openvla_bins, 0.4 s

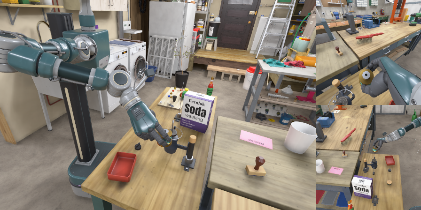R 19 100 572, 53 65 54, 27 48 -84, 39, tips 15 19 124, 24 73 125, 6 73 125, -11 43 56, -22 42 51. Camera 558, 5 -87 -49

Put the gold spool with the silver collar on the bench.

121 198 157 129 106 115 65 128 128 128 128 128 128 128 128 128 128 128 128 128 128 128
